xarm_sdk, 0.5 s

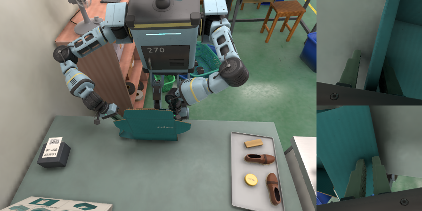R 408 -251 407, -2 47 -88, 2 -88 -47, 11. L 417 81 363, 33 13 -94, 4 -99 -12, 27. Base. Camera 955 105 1280, -60 -13 -79, -10 99 -9
right.set_servo_cartesian([407.8, -250.9, 407.4, -151.9, 0.3, 1.7])
right.set_gripper_position(88)
left.set_servo_cartesian([417.1, 80.7, 362.7, -172.4, -19.3, -0.3])
left.set_gripper_position(206)
base.move(0.0, 0.0, 0.0)

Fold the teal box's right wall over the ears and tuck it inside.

right.set_servo_cartesian([407.9, -184.0, 433.9, -153.1, 0.6, 1.5])
right.set_gripper_position(309)
left.set_servo_cartesian([417.8, 82.8, 351.6, -171.7, -20.4, -0.3])
base.move(0.0, -0.1, 0.0)
